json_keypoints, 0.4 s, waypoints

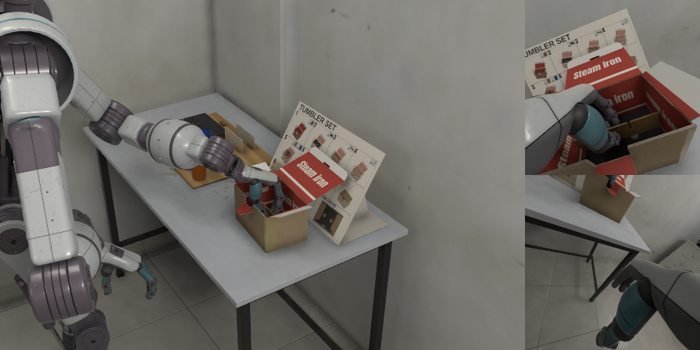R 170 -189 685, 0 1 -100, 91 -42 0, 97, tips 22 -1 153, 30 117 154, 6 117 154. L 623 -139 790, 10 -20 -97, -98 -17 -6, 12, tips 21 -42 154, 34 -74 155, 9 -74 154. Base. Camera -42 -1665 1926, 33 79 -52, 92 -40 -1
{"right": {"points": [170.1, -190.3, 804.6, 117.1, -164.6, 684.7, 223.4, -214.3, 684.5], "thumb": [21.7, -1.0, 153.2], "index": [29.8, 116.6, 154.5], "middle": [5.9, 117.0, 154.4]}, "left": {"points": [611.2, -114.2, 906.5, 606.8, -141.5, 788.6, 638.7, -135.9, 790.6], "thumb": [21.2, -41.5, 153.5], "index": [33.8, -74.4, 154.7], "middle": [9.2, -74.4, 154.3]}, "base": [0.0, 0.0, 0.000]}

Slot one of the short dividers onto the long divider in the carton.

{"right": {"points": [170.0, -190.3, 804.6, 116.9, -164.5, 684.7, 223.6, -214.4, 684.5], "index": [29.7, 116.2, 154.7], "middle": [5.9, 117.1, 154.4]}, "left": {"points": [611.0, -113.7, 935.9, 606.5, -141.0, 818.0, 638.7, -135.5, 820.0], "thumb": [21.8, -40.9, 153.5], "index": [33.7, -74.5, 154.7], "middle": [9.2, -74.5, 154.3]}, "base": [0.0, 0.1, 0.000]}
